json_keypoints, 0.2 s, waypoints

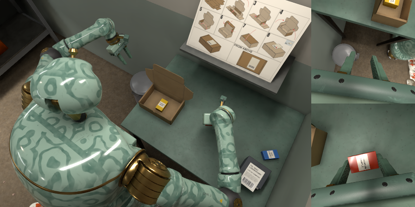R 520 -281 733, 28 18 -94, 53 -85 0, 66. L 566 269 774, 2 -41 -91, -100 -3 0, 40. Base. Camera 103 -343 1669, 33 32 -89, 58 -81 -8
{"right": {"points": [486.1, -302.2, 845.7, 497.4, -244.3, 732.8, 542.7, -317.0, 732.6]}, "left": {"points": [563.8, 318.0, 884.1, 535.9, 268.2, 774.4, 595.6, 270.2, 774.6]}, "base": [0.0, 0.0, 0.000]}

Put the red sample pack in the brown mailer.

{"right": {"points": [462.2, -213.8, 845.8, 455.4, -156.7, 733.1, 517.4, -206.9, 732.2]}, "left": {"points": [564.4, 318.1, 883.4, 536.5, 268.2, 773.7, 596.2, 270.3, 773.8]}, "base": [-0.5, -0.4, 0.000]}
